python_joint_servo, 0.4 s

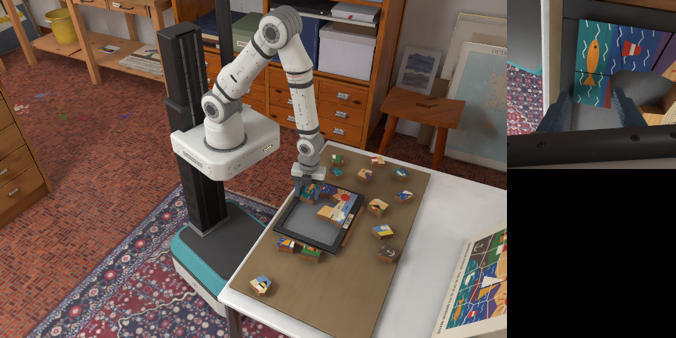R joints -12 32 136 -1 12 73, 411 72 49, 0 0 -100, 87 50 0, 56. Torso joints 479. Base. Camera 1089 -761 1078, -58 50 -65, 68 73 -4
arm.servo_j([-0.204, 0.564, 2.373, -0.022, 0.205, 1.272])
arm.gripper.move(0.056)
torso.move(0.479)
base.move(0.000, 0.000, 0.000)

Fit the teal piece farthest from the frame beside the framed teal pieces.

arm.servo_j([-0.265, 0.493, 2.326, -0.014, 0.322, 1.278])
arm.gripper.move(0.060)
